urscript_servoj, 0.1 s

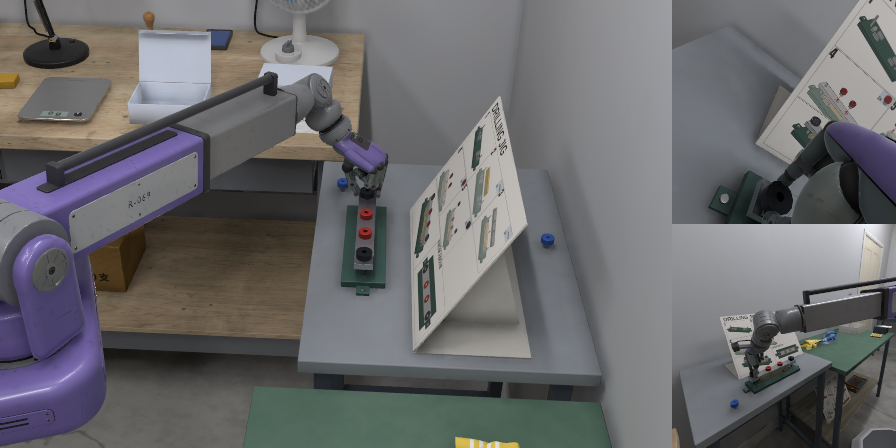R joints -42 83 233 -37 -73 79, 682 435 905, 1 0 -100, 87 -49 0, 6, tips 13 28 122, 15 67 123, 7 32 70, -8 29 64, -17 31 56. Torso joints 696. Base. Camera 188 -968 1844, 24 79 -57, 96 -29 1
servoj([-0.7333, 1.4450, 0.233, -0.6401, -1.2672, 1.3863])
rq_move(237)
set_thumb([0.013, 0.028, 0.122])
set_index([0.015, 0.067, 0.123])
set_middle([0.007, 0.032, 0.070])
set_ring([-0.008, 0.029, 0.064])
set_little([-0.017, 0.031, 0.056])
set_torso([0.696])
set_base([0.000, 0.000, 0.0000])

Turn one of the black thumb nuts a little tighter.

servoj([-0.7340, 1.4466, 0.233, -0.6411, -1.2748, 1.3929])
rq_move(236)
set_thumb([0.014, 0.027, 0.122])
set_ring([-0.009, 0.029, 0.064])
set_little([-0.017, 0.031, 0.058])
set_base([0.000, 0.000, -0.0001])
